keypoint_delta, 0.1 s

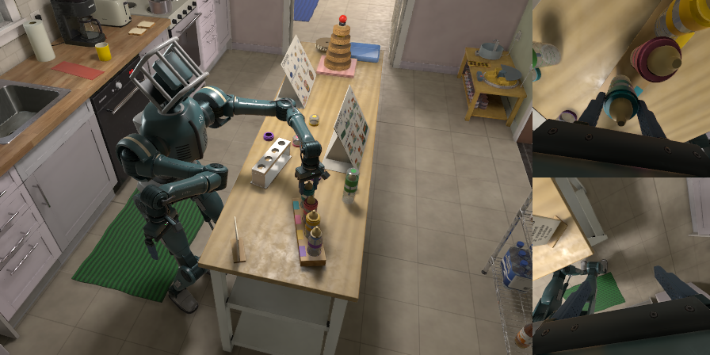R -330 1044 834, 0 100 -1, -42 -1 -91, 110. L 173 1162 1210, 0 100 0, -90 0 -44, 55. Base. Camera 1297, 0 67 74, 100 0 0

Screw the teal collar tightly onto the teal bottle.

R501500500500500499500500499 L500500501484500494512501506 B500500500
